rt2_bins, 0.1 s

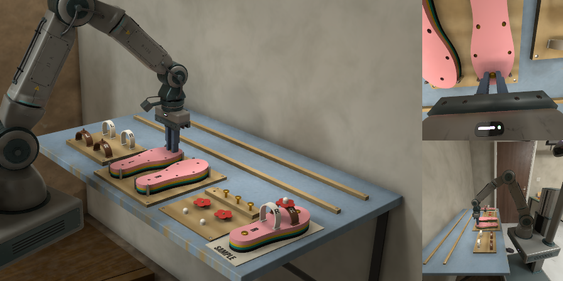R 477 -177 49, 0 0 -100, 21 98 0, 15. Base. Camera -775 -1236 719, 75 55 -37, 60 -80 3

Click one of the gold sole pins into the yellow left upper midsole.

0 128 128 131 128 128 128 255 128 128 128
